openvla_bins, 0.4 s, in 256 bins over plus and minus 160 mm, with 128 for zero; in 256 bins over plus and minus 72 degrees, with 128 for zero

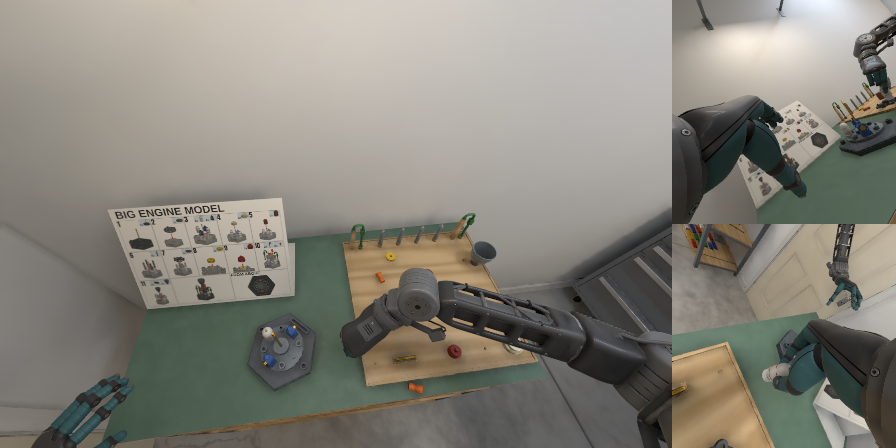R 43 272 585, -16 44 89, -80 47 -37, 9, tips 15 29 124, 16 62 125, 7 45 63, -11 43 55. L -390 344 457, 34 -13 93, -27 93 23, 96, tips 15 12 123, 21 -106 124, 4 -106 125, -13 -107 122. Base. Camera 721, 0 -62 -78

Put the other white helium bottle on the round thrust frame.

57 136 119 128 128 128 0 128 128 128 128 128 128 128 128 128 128 128 128 128 128 128 128 128 128 255 128 128 128 128 128 128 128 128 128 128 128 128 128 128 128
